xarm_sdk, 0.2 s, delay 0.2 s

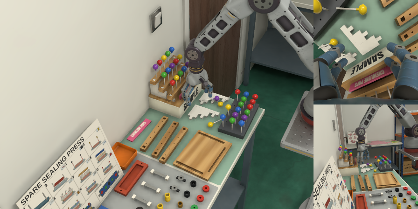R 769 108 108, -5 1 -100, 57 82 -2, 89, tips 18 -52 147, 18 53 147, -18 52 147, -18 -52 147. Base. Camera 158 1352 1350, 41 -61 -68, -86 -51 -7
arm.set_servo_cartesian([768.6, 107.6, 107.7, -178.7, -2.8, 145.3])
arm.set_gripper_position(598)
arm.move_thumb(18.4, -52.3, 147.1)
arm.move_index(18.4, 52.5, 147.1)
arm.move_middle(-18.4, 52.0, 146.7)
arm.move_ring(-18.4, -52.2, 146.7)
base.move(0.0, 0.0, 0.0)

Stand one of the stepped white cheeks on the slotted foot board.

arm.set_servo_cartesian([778.0, 104.5, 76.0, -179.6, -0.3, 174.2])
arm.move_thumb(18.4, -52.4, 147.1)
arm.move_index(18.4, 52.9, 147.0)
arm.move_middle(-18.4, 52.6, 146.6)
arm.move_ring(-18.4, -52.3, 146.6)
